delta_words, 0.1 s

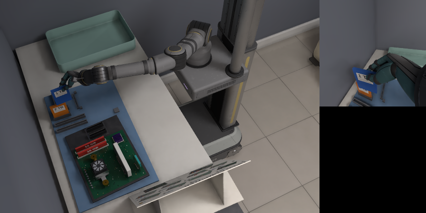R -424 1175 944, -66 69 -30, -41 0 91, 2, tips 12 31 104, 21 45 105, 5 46 105. Base. Camera 1398, -2 81 58, 100 2 0

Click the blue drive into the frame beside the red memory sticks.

R right 63 down 21 near 45 ccw 1 close 2t502516494i497491497m500493497 B500500500
